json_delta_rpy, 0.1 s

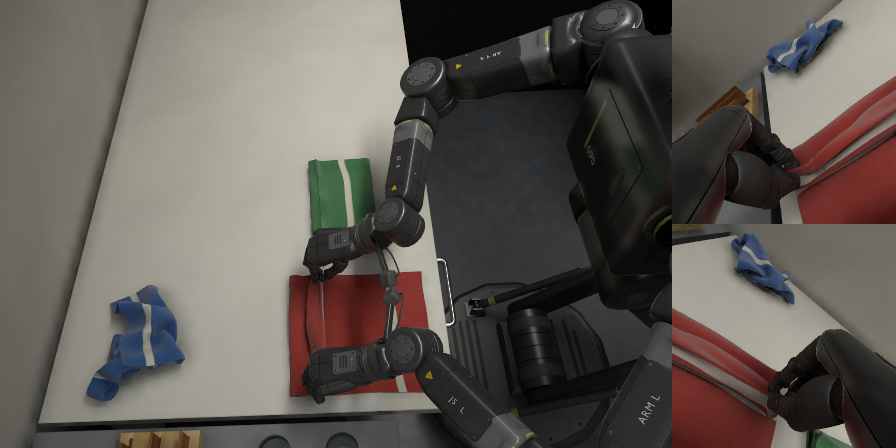R 541 15 850, 27 0 -96, 96 -2 27, 0, tips 17 38 124, 23 52 126, 3 45 124, -13 47 121, -28 49 110. L 539 220 849, 26 0 -97, -97 1 -26, 1, tips 15 -36 125, 22 -52 126, 2 -51 126, -12 -47 122, -27 -49 109. Base. Camera 483 540 1833, 2 -55 -84, -100 3 -4

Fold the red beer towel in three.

{"right": {"position": {"x": -1.7, "y": 0.0, "z": -4.5}}, "left": {"position": {"x": -2.4, "y": 0.0, "z": -4.3}, "grip": 0.00}}
